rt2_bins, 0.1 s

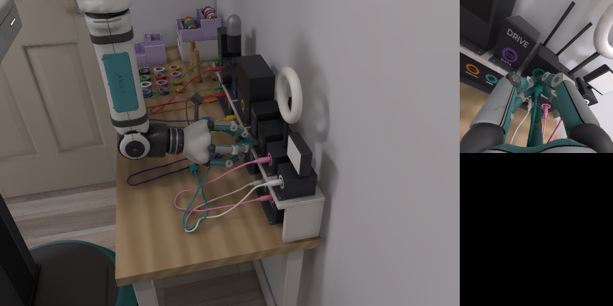R 658 -168 144, 97 0 -22, -7 -95 -31, 9, tips 0 -13 145, 14 -4 146, 7 11 145, -7 8 143, -10 -3 144. Base. Camera 470 -896 682, 16 78 -60, 97 -22 -2

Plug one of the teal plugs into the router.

0 129 128 128 128 128 128 233 128 128 128 128 128 128 128 128 128 128 128 128 128 128 128 128 128 128
